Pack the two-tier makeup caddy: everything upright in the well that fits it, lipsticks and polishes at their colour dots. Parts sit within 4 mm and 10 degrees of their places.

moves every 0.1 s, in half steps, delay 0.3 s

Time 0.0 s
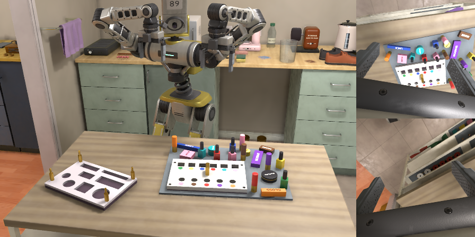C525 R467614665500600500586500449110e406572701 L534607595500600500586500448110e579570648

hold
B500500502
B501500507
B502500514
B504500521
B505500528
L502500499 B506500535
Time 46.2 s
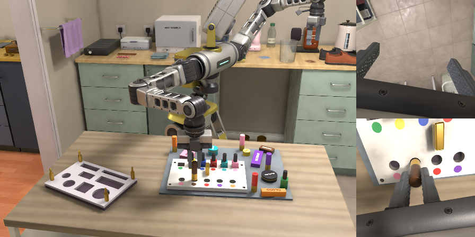C525 R509667512500600500600500498018e462618566 L664607699500600500562500579110e616570750

R500510500
R500510500
R500510500
hold
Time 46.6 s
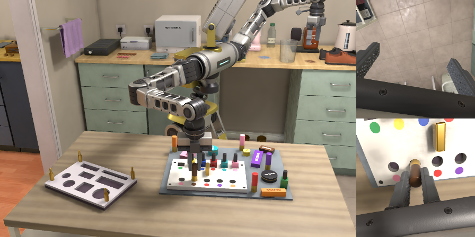C525 R509669511500600500600500498018e462618566 L664607699500600500562500579110e616570750

hold
R500500500
hold
R500500500500498500510
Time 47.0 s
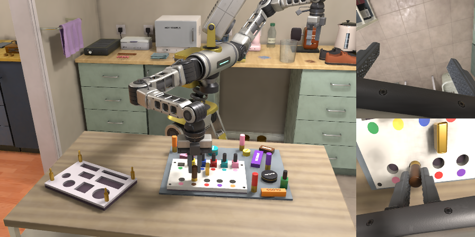C525 R509671511500600500600500498018e462619566 L664607699500600500562500579110e616570750

R500500500500498500508
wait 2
R500498500
R500484500
R500466500
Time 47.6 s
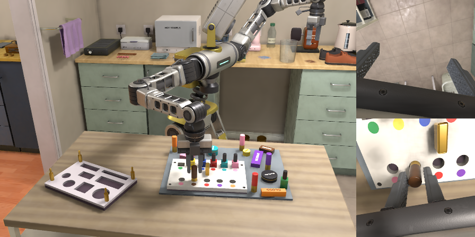C525 R509671511500600500600500499026e462619566 L664607699500600500562500579110e616570750

R505458502
R516460506500500500509
R546472513
R575486522
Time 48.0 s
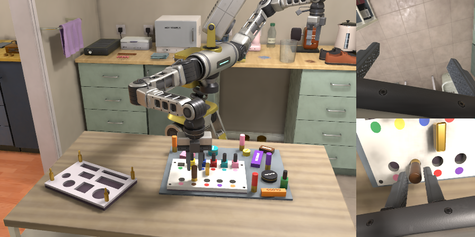C525 R509667511500600500600500499026e462618566 L664607699500600500562500579110e616570750

R595494528
R602498529
R605500530
R606498531e566482475
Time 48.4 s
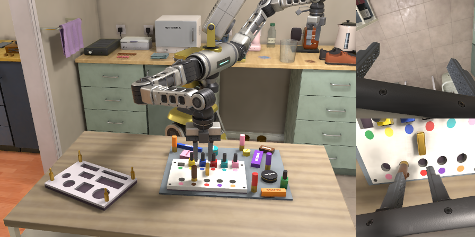C525 R518661514500600500600500499035e466617563 L664607699500600500562500579110e616570750

R606498531e569482478
R605498530e575480482
R606500531
R603498531
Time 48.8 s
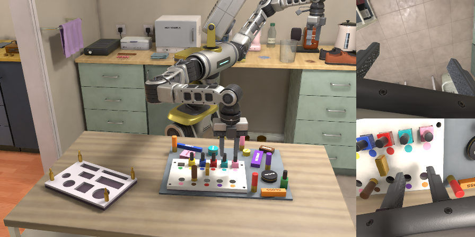C525 R541660521499600500600501499035e480613557 L664607699500600500562500579110e616570750

R593504529
R577508523
R549516514
R520520506
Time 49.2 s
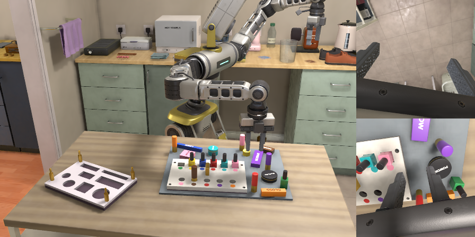C525 R565660528499600500600501499035e498610554 L664607699500600500562500579110e616570750

R504514500
hold
hold
R500500500
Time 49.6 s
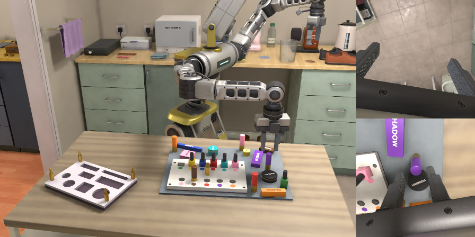C525 R576663532500600500600500499035e508610554 L664607699500600500562500579110e616570750

R500502500
R500512500500502500500
R499524498
R499530498
R500530500
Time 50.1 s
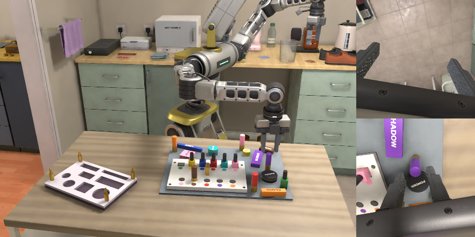C525 R576664532500600500600500499035e508611554 L664607699500600500562500579110e616570750

R500522500
R500514500
hold
hold
